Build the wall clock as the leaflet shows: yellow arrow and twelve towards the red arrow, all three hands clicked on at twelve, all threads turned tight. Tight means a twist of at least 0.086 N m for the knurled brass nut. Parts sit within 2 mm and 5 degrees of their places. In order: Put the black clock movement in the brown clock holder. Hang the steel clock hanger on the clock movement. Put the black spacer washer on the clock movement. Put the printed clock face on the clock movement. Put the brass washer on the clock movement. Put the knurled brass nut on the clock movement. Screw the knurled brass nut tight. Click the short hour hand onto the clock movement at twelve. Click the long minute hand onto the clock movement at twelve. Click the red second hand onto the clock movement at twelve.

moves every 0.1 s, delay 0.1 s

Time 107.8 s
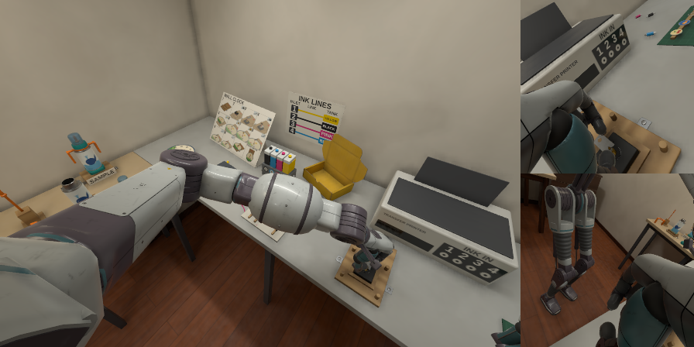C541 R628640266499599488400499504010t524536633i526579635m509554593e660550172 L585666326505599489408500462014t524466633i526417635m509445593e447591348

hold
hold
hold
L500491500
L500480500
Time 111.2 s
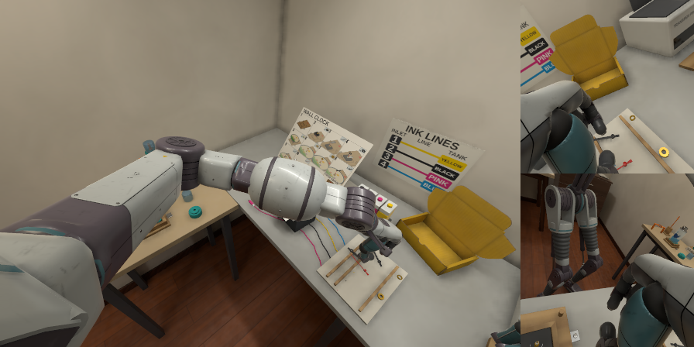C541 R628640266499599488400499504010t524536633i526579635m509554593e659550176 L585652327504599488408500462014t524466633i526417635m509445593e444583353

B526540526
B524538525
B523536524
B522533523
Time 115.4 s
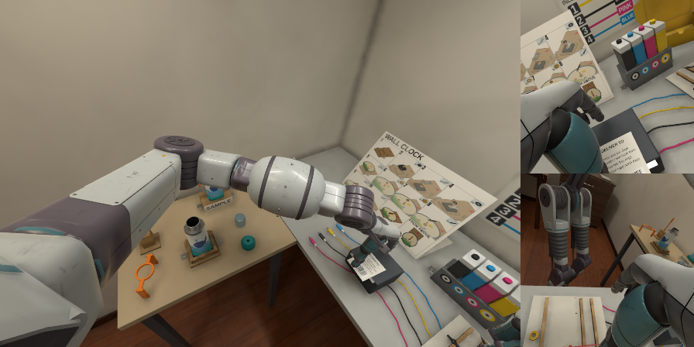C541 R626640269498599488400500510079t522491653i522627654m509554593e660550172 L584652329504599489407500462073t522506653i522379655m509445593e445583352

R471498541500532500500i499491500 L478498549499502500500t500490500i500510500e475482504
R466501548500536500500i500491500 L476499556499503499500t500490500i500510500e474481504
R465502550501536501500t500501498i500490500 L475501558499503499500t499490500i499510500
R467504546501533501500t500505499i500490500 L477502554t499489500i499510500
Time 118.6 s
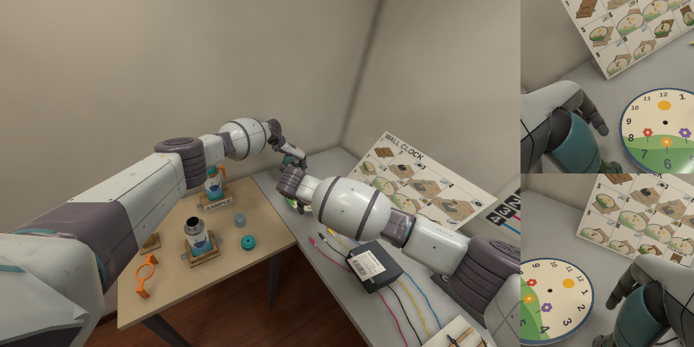C541 R547664380496599514597501522027t522525653i522591655m509554593e603597286 L537665435503599486402500478027t521475653i522409654m509446593e448583351

R514515509 L512513499
R513514509500501499500 L512512499
R508513505 L507511500501500500500
R502513501 L502513500
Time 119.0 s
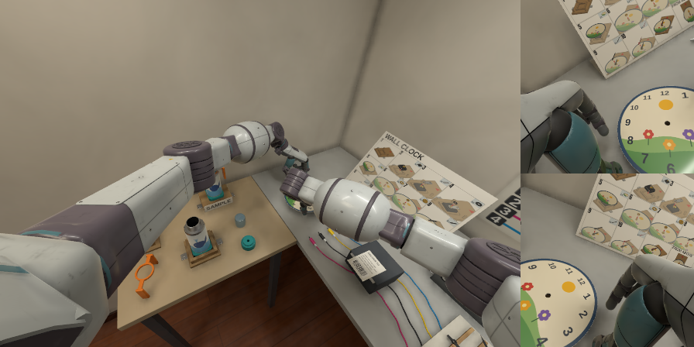C541 R552669383498599514598499521027t522525653i522591655m509554593e602598286 L541669435503599487402500479027t521475653i522409654m509446593e454585350

R500513499 L499513500
R499511500501500500500e498502500 L500511500
R500509501 L501508500
R501506500 L500506500
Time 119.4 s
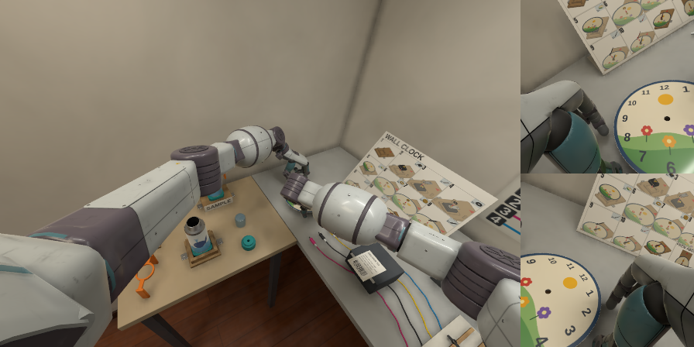C541 R552675384498599514598499521027t522525653i522591655m509554593e601600286 L541675435503599487402501479027t521475653i522409654m509446593e459588349

L500504500
R500501500
L500500500
hold
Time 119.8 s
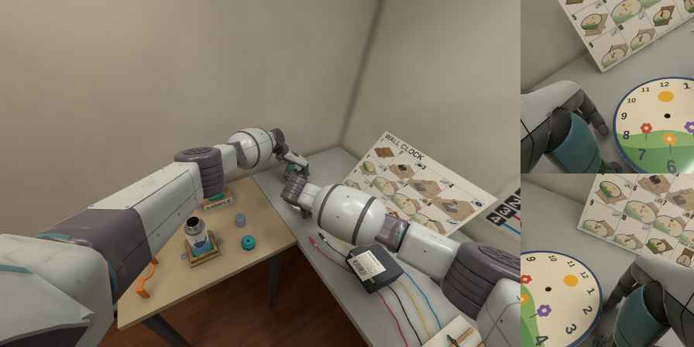C541 R552676384498599514598499521027t522525653i522591655m509554593e601601286 L541676435503599487402500479027t521475653i522409654m509446593e460589349

R500500501
R499500503 L501500497
R499500506 L501500495
R498500507 L501500494
R498500506 L501500494
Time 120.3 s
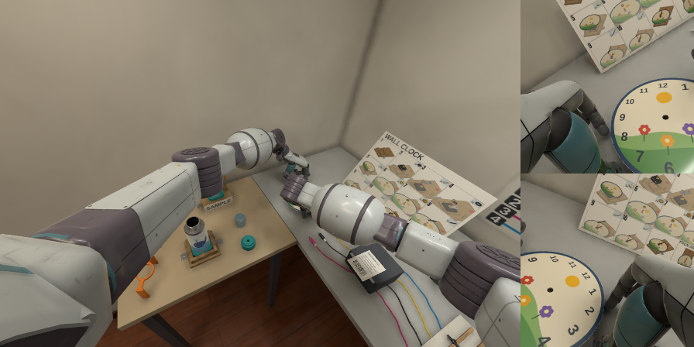C541 R552676385498599514598499521026t521525653i522591655m509554593e600601287 L542676434503599488402500479027t521475653i522409654m509446593e456589349

R498500505 L502500494
R499500504 L501500496
R499500504 L501500497
L501500497
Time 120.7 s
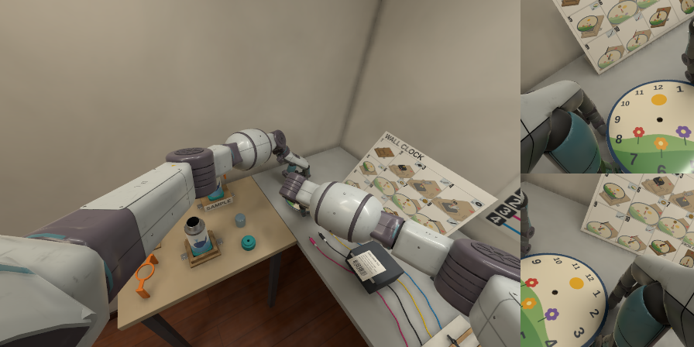C541 R552676387498599514598499521027t521525653i522591655m509554593e599601288 L542676432503599488402500479027t520475653i522409654m509446593e454589349

R499500503i500499500 L501500497
Ri500498500 L502500497t502500500i500501501
Rt502500501
Lt503499500
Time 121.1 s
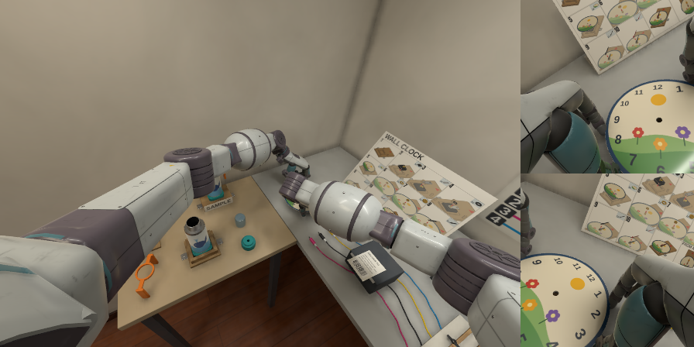C541 R552676387498599514598499521028t520525653i522593655m509554593e598601288 L542676432503599488402500479028t520475653i522408655m509446593e453589349

R499499502i501497500 Li500502500
R499496502t503499500 L502496498t504499500
R499492502i500496500 L501492498i500503499
R499486502t504500500i501496500 L501486498t504498500
R500482501 L502483496t504498500e490489505
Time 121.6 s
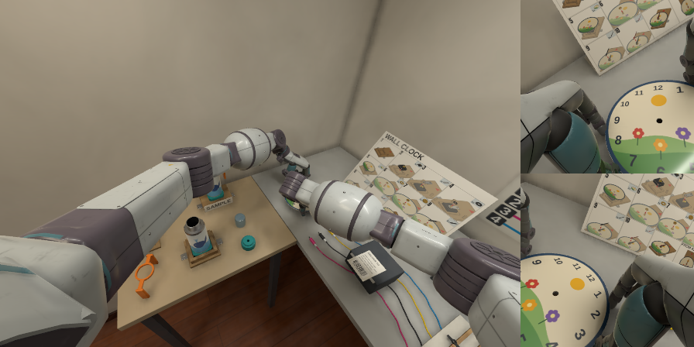C541 R552674387498599514598499520028t520524654i522592655m509554593e599600287 L542674432503599488402500479028t520476653i522409655m509446593e452589349

R502477497500498500500t504502500e511487500 L502478493499499500500t505498500
R505473494500496500500e518485497 L502474488499497500500t505497500
R510468487500493500500i501497499e528483490 L502469480500494500500i500502500
R515466479500491500500e536483483 L502467471500491500500
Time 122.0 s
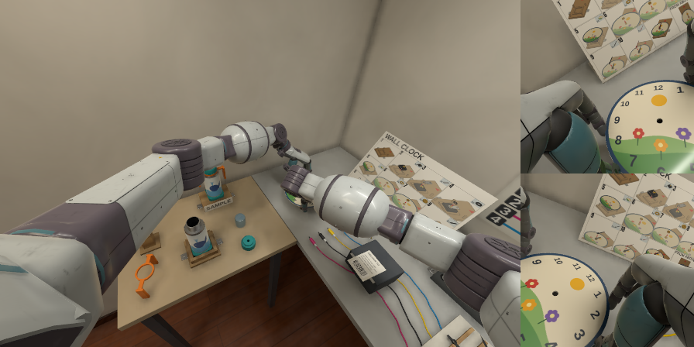C541 R553666386498599514597499523028t521524654i522591655m509554593e603596287 L542666430503599488403500477028t520476653i522409655m509446593e445583351

R520465473500488500500t504503499e543481476 L503466462499489500500t505497500
R522470468500487501500e546481470 L504471455499487500500t506497500
R525478464500486501500e546483464 L505478450499486500500
R526482463500485501500t502502500i500498500e545483460 L506482448499486499500t506497500
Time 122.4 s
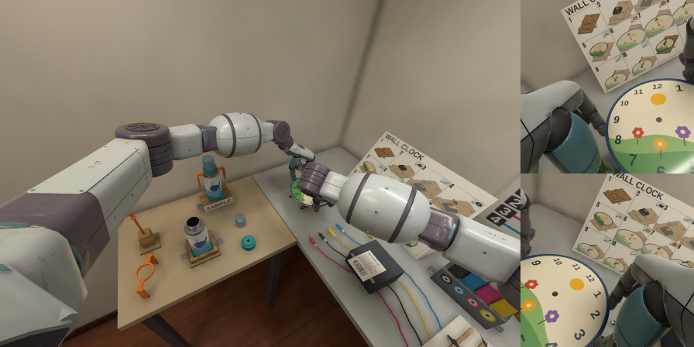C541 R560653375496599514593498537028t521524653i522591654m509554593e620589278 L543653417504599489407500462028t520475653i522409655m509446593e426573353

R526485463500485500500t501505500i500495500m500500498e543483457 L506485446499486499500
R525490462499484500500t501510499i501491499m500499496e541484454 L506490444499485500500t506496500e479491496
R525493462499484500500t502512498i501489498e538485451 L507493443499484500500i500503499e484501496
R525495463500484501500t503508499i501492499m500500496e535485449 L508497444499484500500e490508496
